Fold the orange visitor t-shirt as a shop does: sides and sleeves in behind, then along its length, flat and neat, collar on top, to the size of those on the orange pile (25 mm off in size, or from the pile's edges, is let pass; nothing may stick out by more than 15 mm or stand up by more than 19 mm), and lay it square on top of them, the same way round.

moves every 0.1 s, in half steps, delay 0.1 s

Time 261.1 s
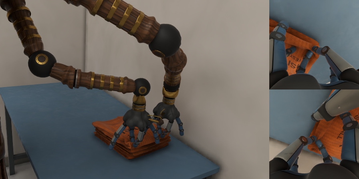C517 R546651554495600504464494593000t500499677i616500677m500518676r384500677e524523468 L511651526498600505537505407002t500503677i616500677m500481677r384500677e410560510

R495470502497502497500 L495472502498502499500m500537473
R495470502497502497500 L495470502498504499500
R495472502497502497500 L495470502
R494472504499502497500e507480505 L494472504498502499500
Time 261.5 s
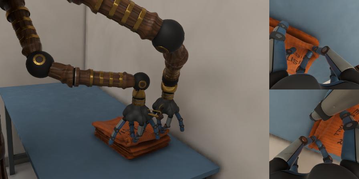C517 R545645554498600502465497594000t500499677i616500677m500518676r384500677e526519467 L510645526499600503534503406002t500503677i616500677m500482677r384500677e408561509

R494472504499502497500 L495472502
R495470502 L495472502e506498502
R495470502498500499500 L495472502498500499500
R495470502 L494472504
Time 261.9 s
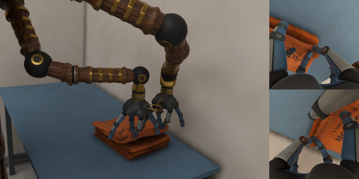C517 R545639555500600502467498594000t500499677i616500677m500518676r384500677e528514466 L510639526500600502534502406002t500503677i616500677m500482677r384500677e407561508

R494472504497500501500 L495472502498500499500
R495472502 L495472502
R494474504496500499500 L495474502497500501500
R497482503 L496484500
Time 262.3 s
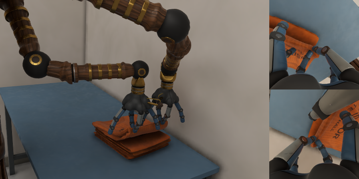C517 R544633555499600500467500594000t500499677i616500677m500518676r384500677e529511466 L509633527500600501534501406002t500503677i616500677m500482677r384500677e406560507

L497494501
hold
hold
hold
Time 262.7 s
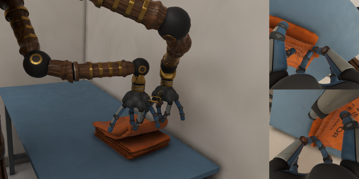C517 R544631556500600499467501594000t500499677i616500677m500518676r384500677e530509467 L509631527500600500534500406002t500503677i616500677m500482677r384500677e406560506

hold
R490470509e505484504 L489470511
R482442519e509468505 L481442521e501492485
R480432524e510466508 L479434522e503480475
R476436523500500500500e507468509 L477436521e508472469
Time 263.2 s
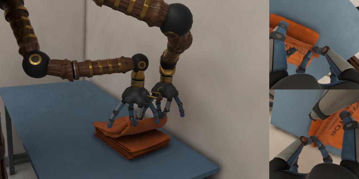C517 R543625558500600499467501594000t500499677i616500677m500518676r384500677e531505467 L508625530500600500534500406001t500503677i616500677m500482677r384500677e405560505

R476440523e507470511 L476438523500500500500e511464459
R476440525e506474513 L476442525e514458456
R475442527e503474514 L473442526e514462463
R473444526e504474517 L473444526e515462467
